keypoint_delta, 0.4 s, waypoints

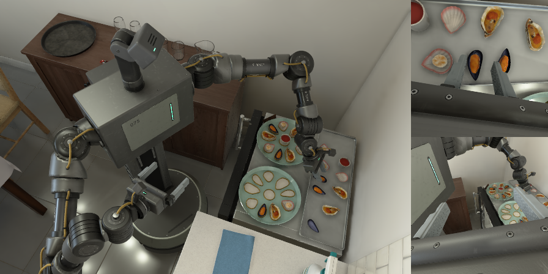R -107 836 402, 55 24 80, 83 -17 -52, 110. L 511 1229 593, 50 81 -31, -53 0 -85, 43. Base. Camera 1256, 0 84 54, 100 0 0

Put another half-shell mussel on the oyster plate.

R500499500 L509506505500500499501500499 B500500500
